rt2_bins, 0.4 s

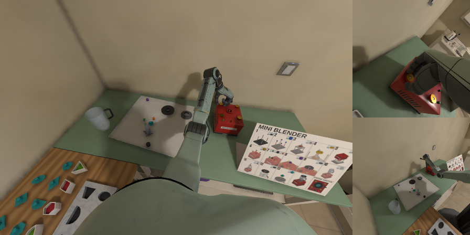R 492 -614 144, 0 0 -100, -49 -87 0, 28, tips 19 33 148, 31 80 149, 8 80 150, -14 49 79. Base. Head -29 49. Camera 98 -37 713, 57 -31 -76, -48 -88 0

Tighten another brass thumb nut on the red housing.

0 127 128 135 128 128 128 193 128 128 128 128 128 128 128 128 128 128 128 128 128 128 128 128 128
